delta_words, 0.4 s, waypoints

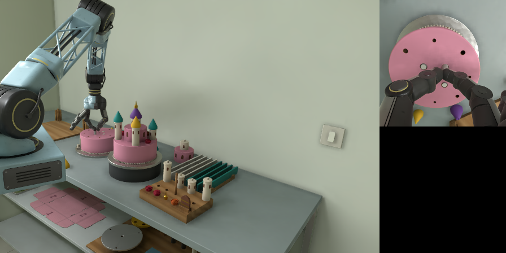R -466 521 1580, 0 100 0, -97 0 -26, 0, tips 0 -11 175, 30 118 163, 0 7 177, -30 118 163. Base. Camera 658, 2 29 96, 100 -6 0

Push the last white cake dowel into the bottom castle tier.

R right 1 down 24 away 1t500500499i500490507m500499500r500489507
